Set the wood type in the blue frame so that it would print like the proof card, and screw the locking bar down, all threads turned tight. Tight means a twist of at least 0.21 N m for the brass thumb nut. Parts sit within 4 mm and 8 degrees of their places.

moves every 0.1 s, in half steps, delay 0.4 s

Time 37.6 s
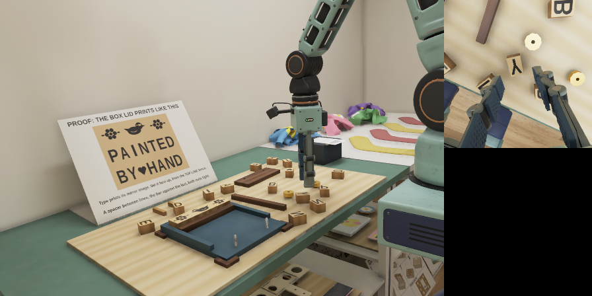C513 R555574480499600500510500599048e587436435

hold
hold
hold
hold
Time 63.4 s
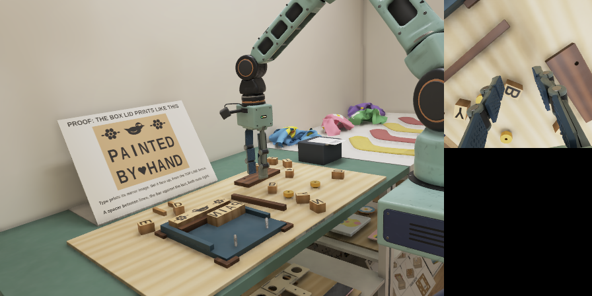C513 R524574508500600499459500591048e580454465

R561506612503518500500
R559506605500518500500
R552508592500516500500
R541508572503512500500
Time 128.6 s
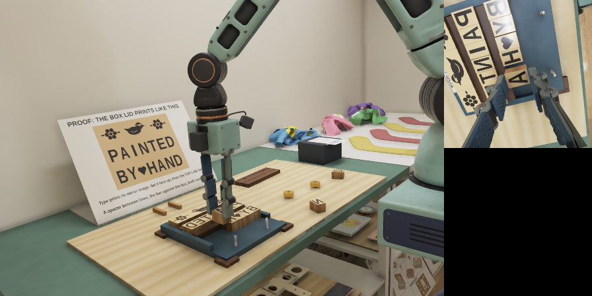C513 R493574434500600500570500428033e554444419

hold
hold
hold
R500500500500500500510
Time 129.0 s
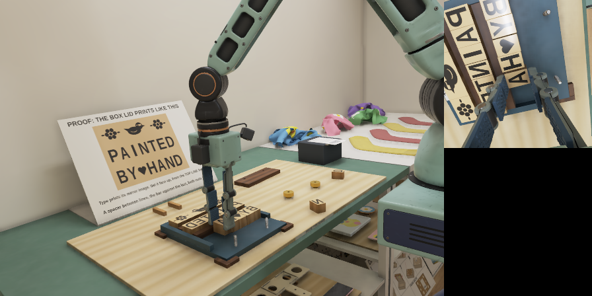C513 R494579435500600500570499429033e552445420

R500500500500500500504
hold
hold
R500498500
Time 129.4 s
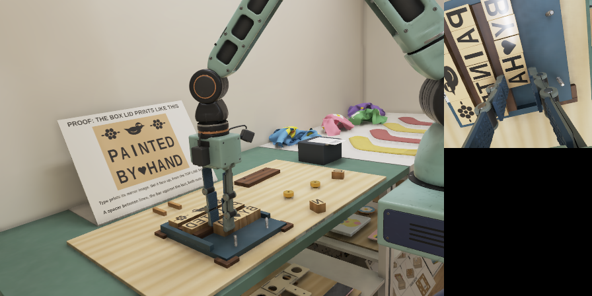C513 R494579435500600500570500429033e552446420

R500482500
R501466501
R511468506501502501500
R527482513500506500511
R548490523500510500500
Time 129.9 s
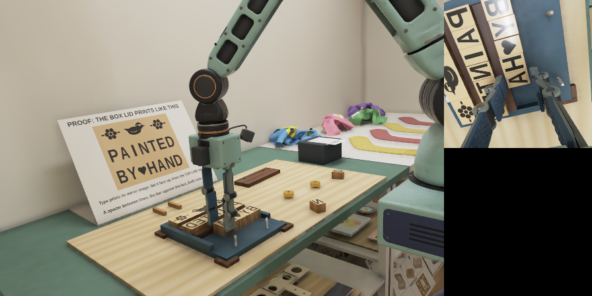C513 R494579435500600500570499429037e552446420

R569494533500514500500
R590496543500518500500
R600500550499522499500
R606502552500522497500
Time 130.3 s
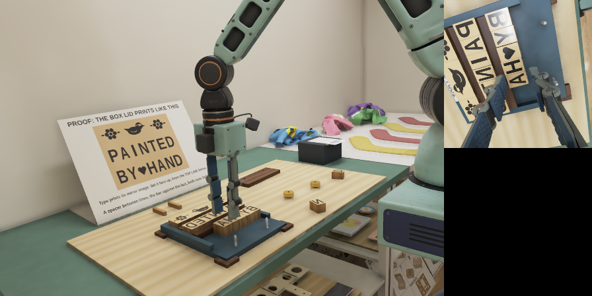C513 R499573438500600500567500426043e559441420

R607502551501522499500
R607504551501522499500
R605506551500522497500
R593508545500520497500
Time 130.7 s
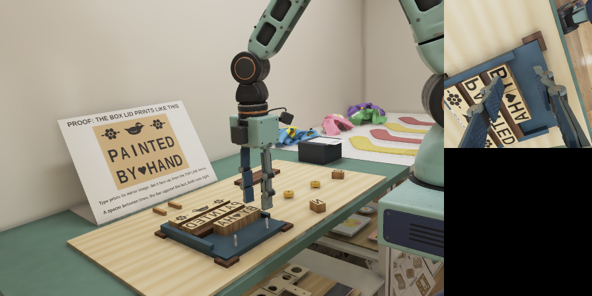C513 R520573448499600500555500417048e571437420

R579506537500516497500
R558506527501510499500
R535506518501506499500
R517504509500504497500
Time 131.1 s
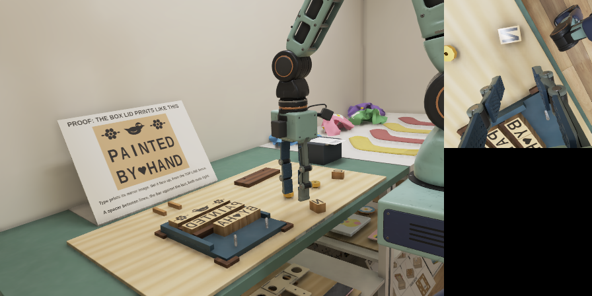C513 R540574457499600500543500409048e579434421

hold
hold
hold
R500518500
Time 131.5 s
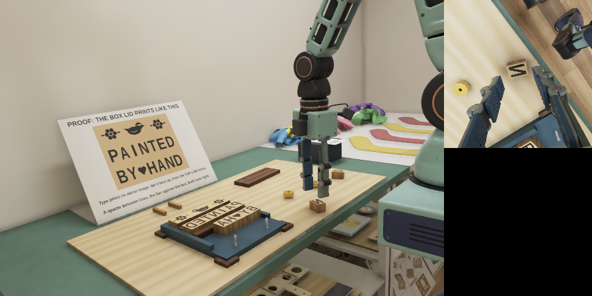C513 R552575462500600499535500406048e583434422

R500534497
R500536497
R500526500501500501480
R500514500
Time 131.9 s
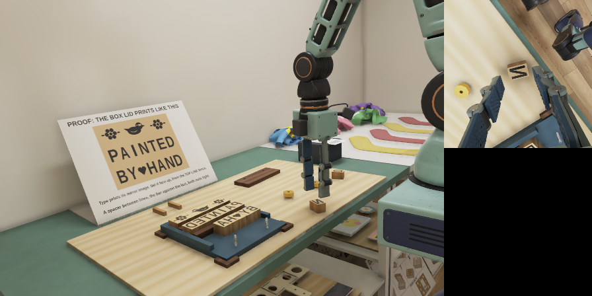C513 R552576462500600500535500406048e582434423

R501504499500500500500
hold
hold
hold
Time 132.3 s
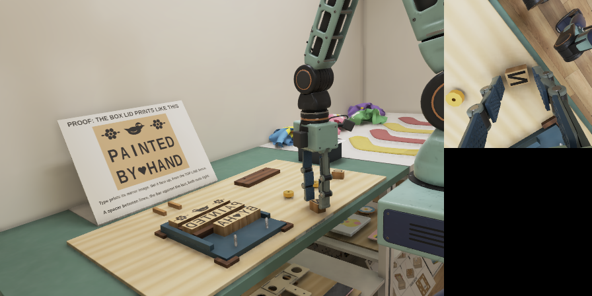C513 R552582462500600500535500406041e577436427

R499496501500500500493
R499478501
R499460499
R487450493500498500504
R472452486500494500500
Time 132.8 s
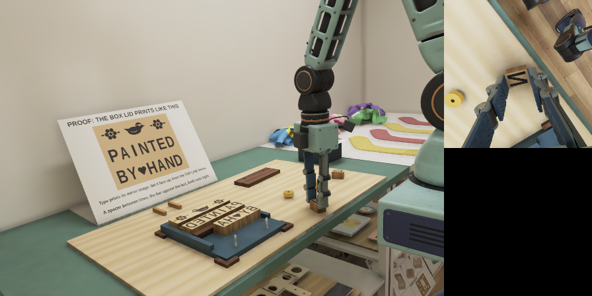C513 R552582462500600500535500406033e577436427

R446468472500490500500
R424486460500486500500
R404496449500482500500
R393498443499480501500
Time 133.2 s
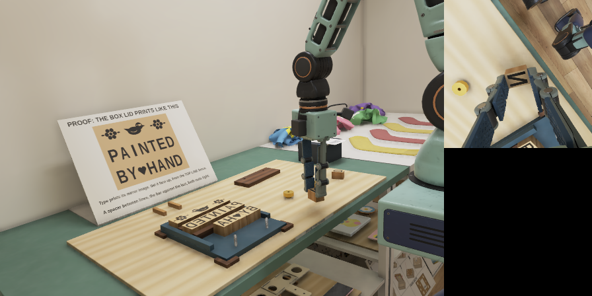C513 R550573461500600500536500407033e583434422

R387498440499478501500
R387500440499478501500
R386502439499478501500e438520506
R388504439499478501500
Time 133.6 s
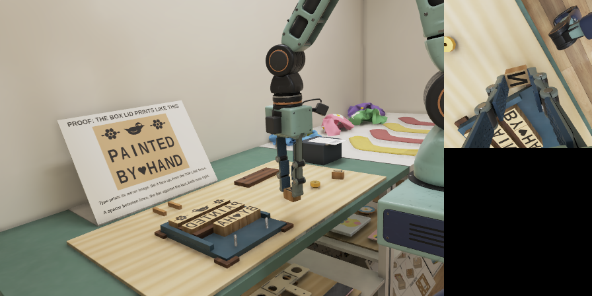C513 R529570450501600501549500413033e577434419

R400506448497480503500
R415506455499484504500
R441506469500490503500
R463504480499494501500
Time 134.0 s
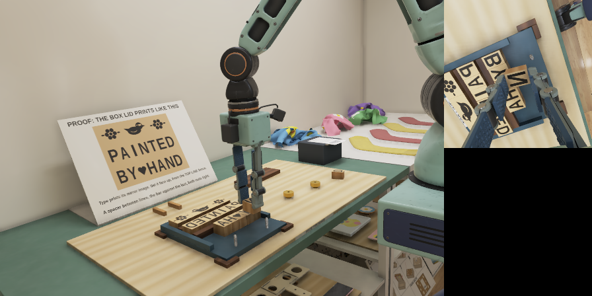C513 R507570439501600500561500421033e567438419

R483502491499496501500
R494500497
hold
hold
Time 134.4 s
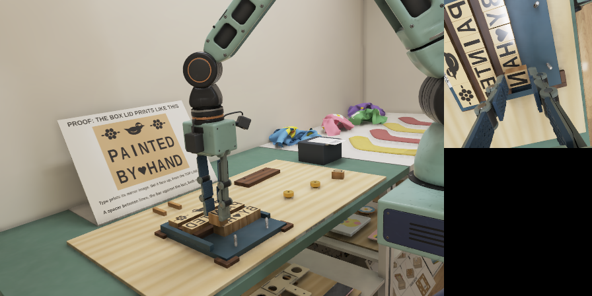C513 R490572430501600500569500428033e554444418

R500516503
R501528504
R501532504
R500524503
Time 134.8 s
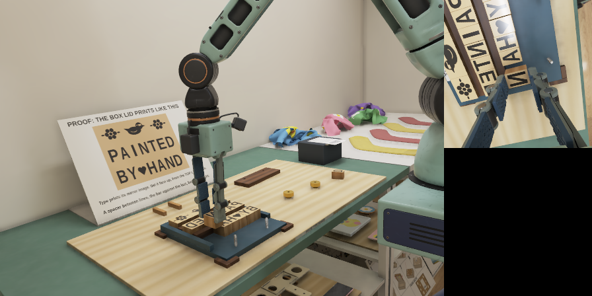C513 R489572430500600500570500429033e554444418

R500520503
R500514506
hold
hold
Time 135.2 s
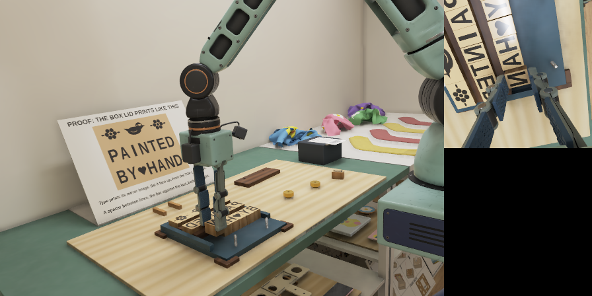C513 R489578431500600500570500428033e551446419

hold
R500502500500500500510
R500502500500500500504
hold
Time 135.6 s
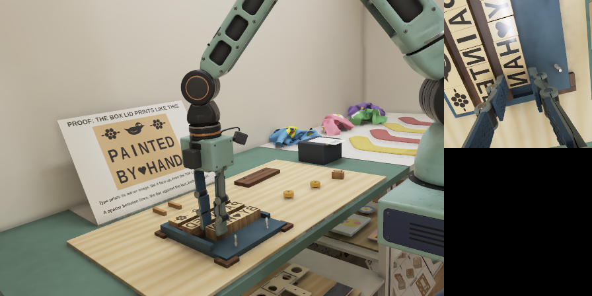C513 R489579431500600500570500428033e550447420

hold
R500496500
R500482500
R501466501
R511470511500498500500
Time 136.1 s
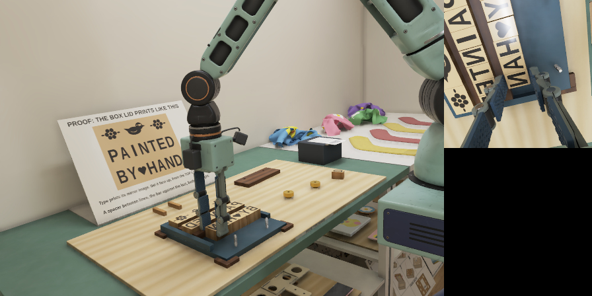C513 R490579431500600500570500428037e550447420

R524482524500498500511
R544492544500496500500
R559494559500492500500
R578496575500492500500
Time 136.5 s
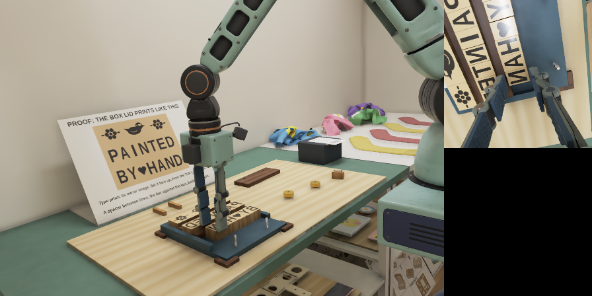C513 R490575432500600500570500429037e553444419

R589498586501492499500
R595500592501490499500
R595500592500490497500
R596500593500490497500
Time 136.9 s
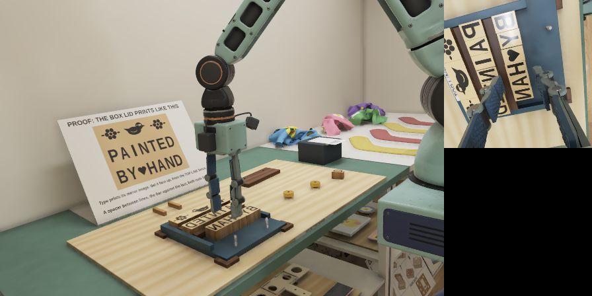C513 R501573442499600500573500432048e562441423

R593500591501490499500
R595502592501490499500
R593502591501490499500
R592502592501492499500
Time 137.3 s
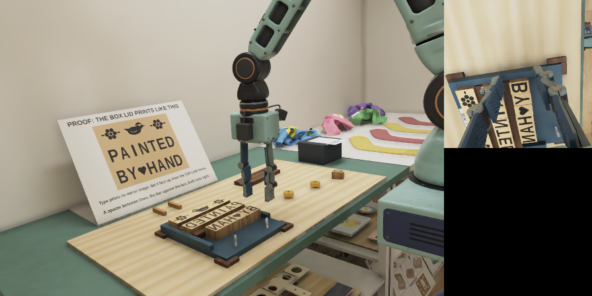C513 R519573459500600500577500436048e569438427

R595502592501492499500
R595504589500490497500
R595504592501490499500
R595504592501490499500e531516551
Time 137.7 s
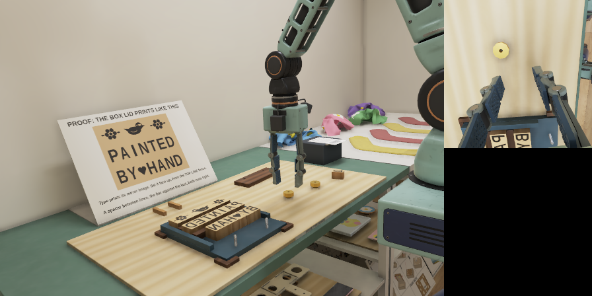C513 R539573479499600500582500442048e576438433

R593504591501490499500
R583506581501492499500
R572506569501492499500
R549504547
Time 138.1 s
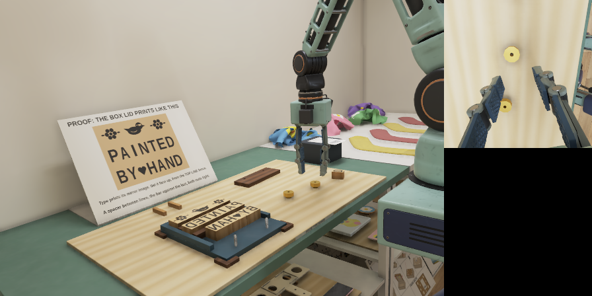C513 R560574498500600499585500448048e582440443

R532504530501498499500
R514502514
hold
hold
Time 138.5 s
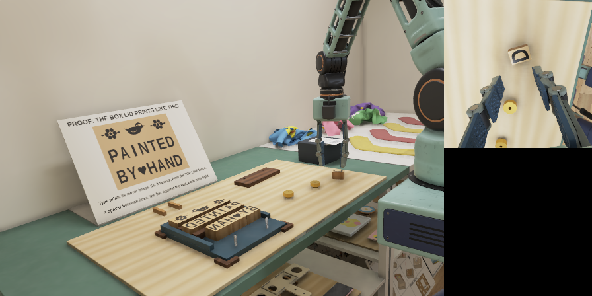C513 R578575516500600499589500454048e588444454

hold
R497516500500498500500
R496532499
R497536497500498500500
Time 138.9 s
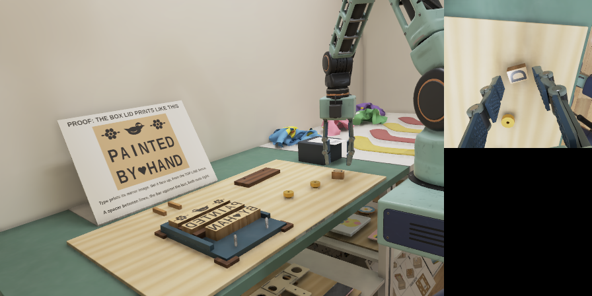C513 R583575520500600500589500455048e589446456

R499526499500500500480
R501514499500500500500
hold
hold
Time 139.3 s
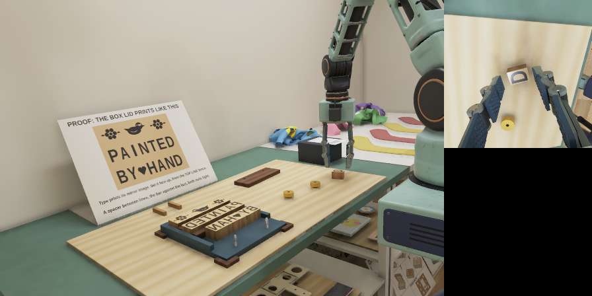C513 R582580520500600500590500456048e589448459

R500496500
R500478500
R499458499500498500493
R489450489500490500500
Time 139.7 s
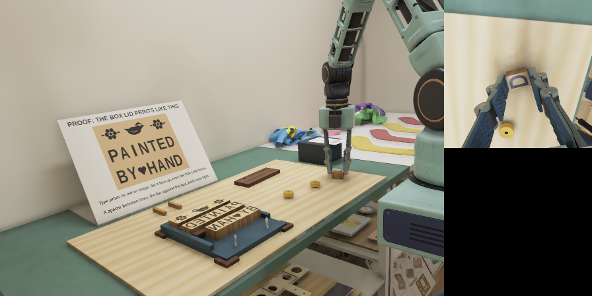C513 R582582520500600500590500456033e588448460

R476454476500480500504
R453470456500464500500
R435488438500448500500
R417496419499432499500
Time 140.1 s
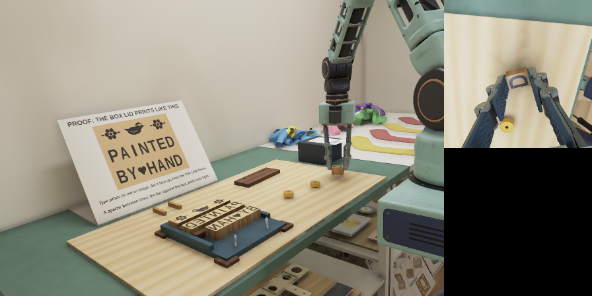C513 R582578519500600500590500457033e589446457

R407496407497422500500
R404496404499418501500
R403498405499420501500
R403498405499420501500
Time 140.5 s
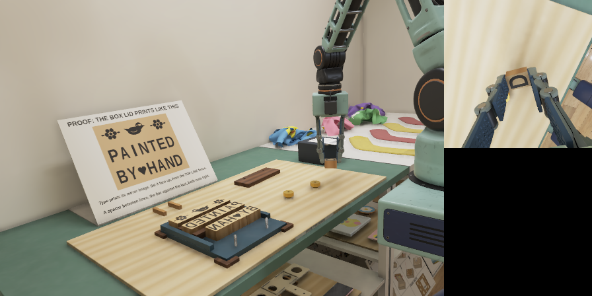C513 R573571510500600501598500482033e588441448

R403498402497418500500
R403498402499418501500
R401500404499420501500
R400502402499420501500
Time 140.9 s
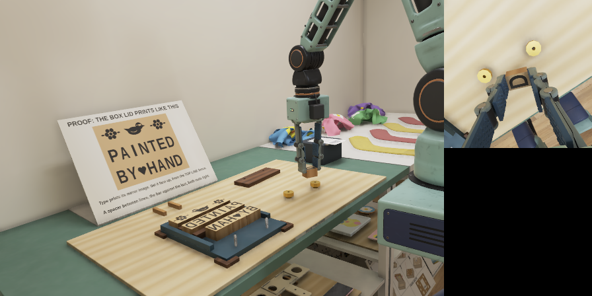C513 R549570488500600500588500548033e584437437

R400502402499418501500
R404502404499420501500e462514510
R403502402499418501500e453520515
R400504402499418501500e445524515
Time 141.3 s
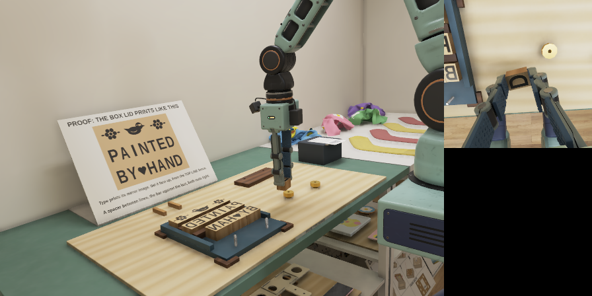C513 R531570469500600500550499586033e580437434

R405504405499420501500e439530513
R414504414499428501500e442532510
R427504426499440501500e448530507
R448504450500458503500e462522504
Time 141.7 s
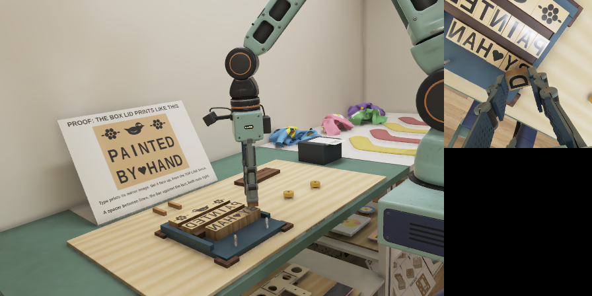C513 R509570448500600500490500599033e571440435

R469504469500474503500
R484502484499486501500
hold
hold
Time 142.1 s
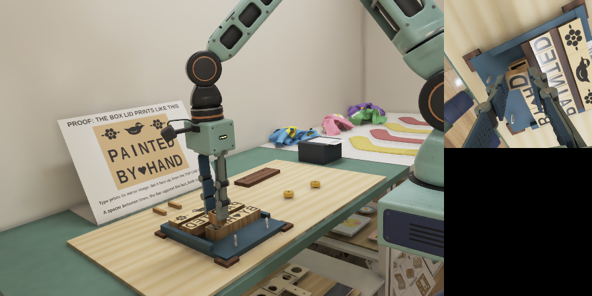C513 R489571428501600500437501577033e556448437

hold
R500512506
R500522508
R501520507
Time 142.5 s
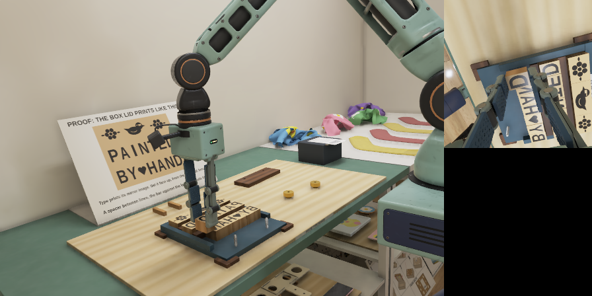C513 R485572426500600500430500571033e554449438

R503512506
R503512503
R501518501
R499518501
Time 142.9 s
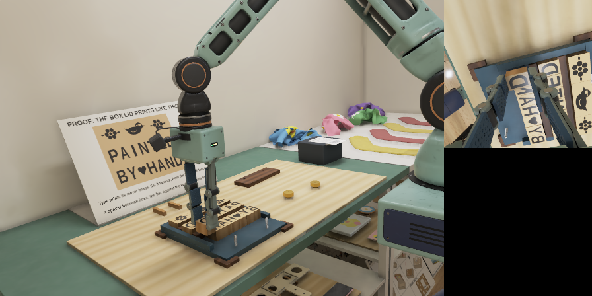C513 R486575427500600499430501571033e553450439

R499516501
hold
hold
hold
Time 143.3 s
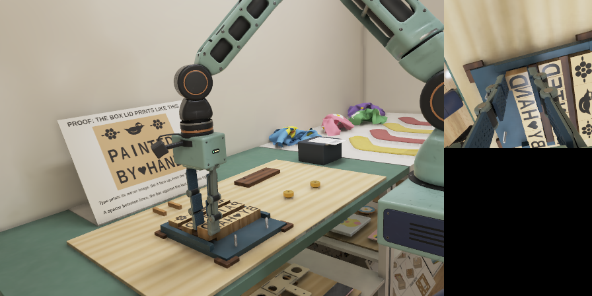C513 R486577427500600500430500571033e552451439

R500500500500500500510
R500500500500500500504
hold
hold
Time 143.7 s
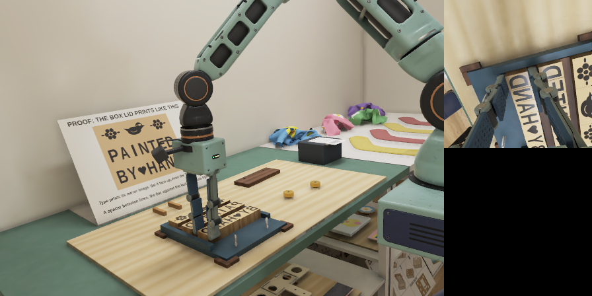C513 R486579427500600500430500571033e551452440

R500498500
R500482500
R500466503
R506468514
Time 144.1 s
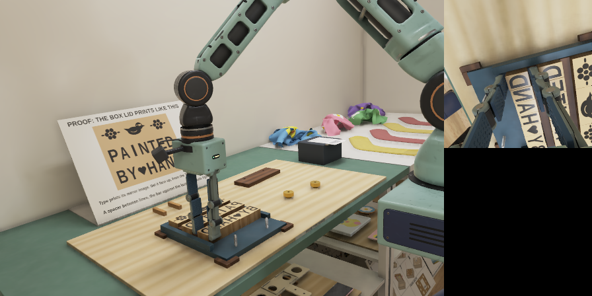C513 R486579427500600500430500571037e551452440

R511482531500500500535
R520492557
R527496581500498500500
R534498602
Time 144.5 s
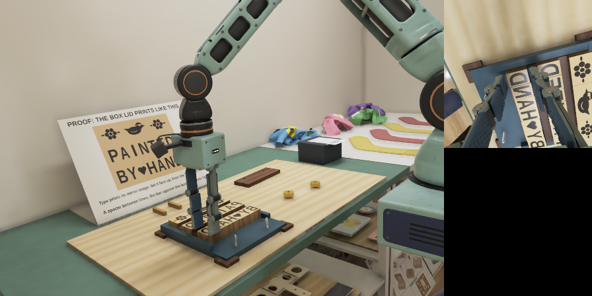C513 R486576428500600500430500571037e553450439

R541500617
R542500622
R542500622501498499500
R541500620
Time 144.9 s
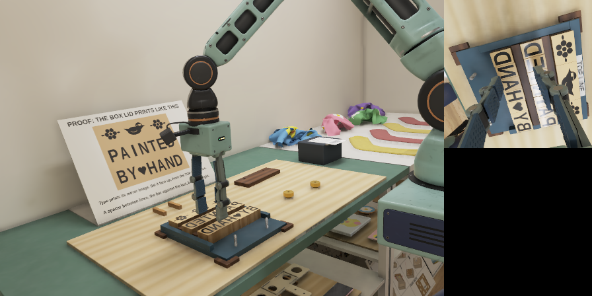C513 R491573442500600500429500571064e561448445

R542502625
R542504625
R542504622503498500500
R542502622
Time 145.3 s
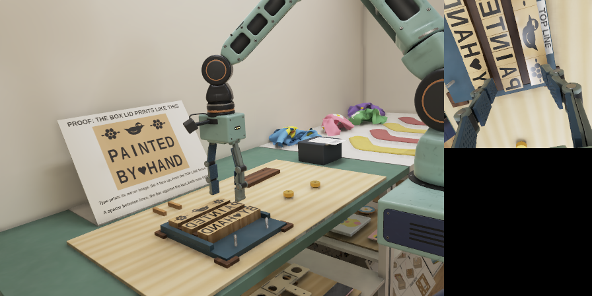C513 R500573468500600499429501570072e569450454

R542504622500498500500e530534552
R541506620500498500500e527540555
R541506620
R538506609
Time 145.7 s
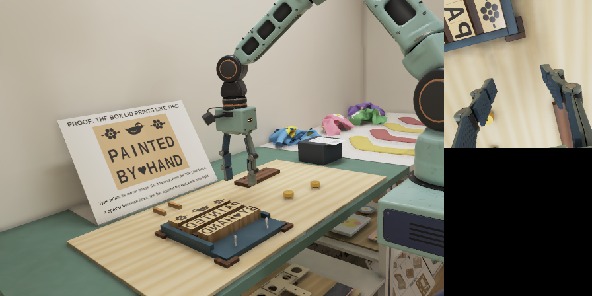C513 R508573491500600500428500569072e573453461

R530506589
R521504564
R514504540
R508502520
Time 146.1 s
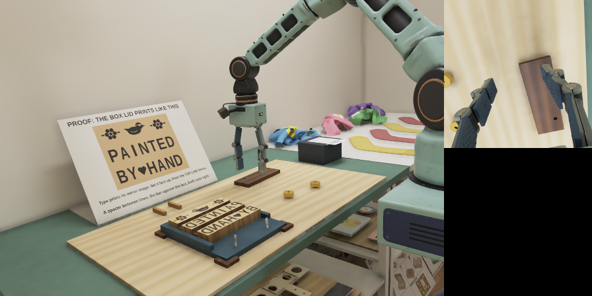C513 R519574521500600499427501568072e580464475

hold
hold
hold
hold
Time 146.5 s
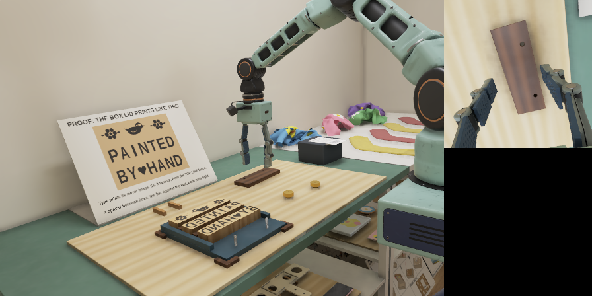C513 R523575533500600499427500568072e581468479

R497526500500498500500
R497548500
R497548500
R497530500500500500477
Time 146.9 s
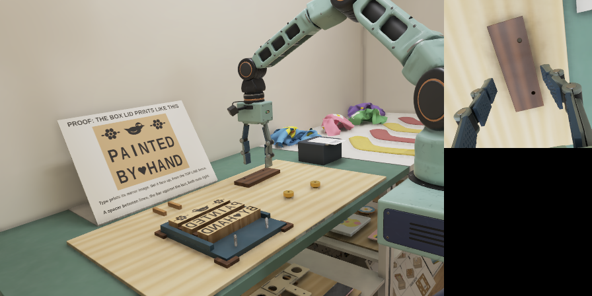C513 R523575533500600500427500568072e581468479

R500516500
hold
hold
hold
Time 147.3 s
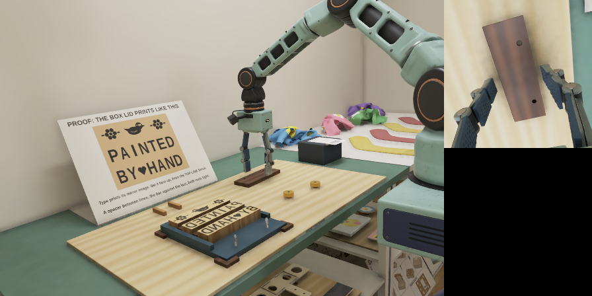C513 R523584533500600499426500568072e579472481

hold
R500496500
R500484500
R500470500
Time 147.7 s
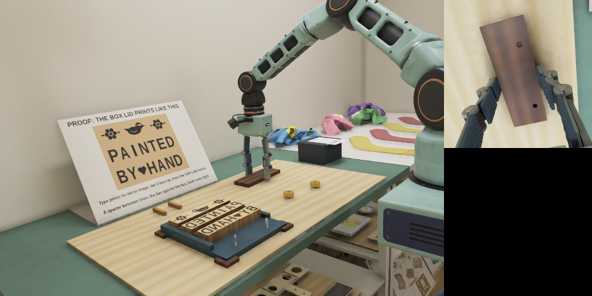C513 R523585533500600499426500568057e579473481

R500456500
R500452497500502500500
R497462486500512500500
R496474470500526500500
R492486446500546500500
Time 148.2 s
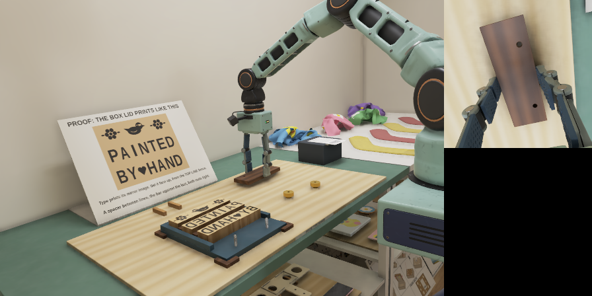C513 R523580533500600500427500568057e580470480

R487490422500568500500
R485494402499586499500
R485494391499598499500
R486496384499604499500
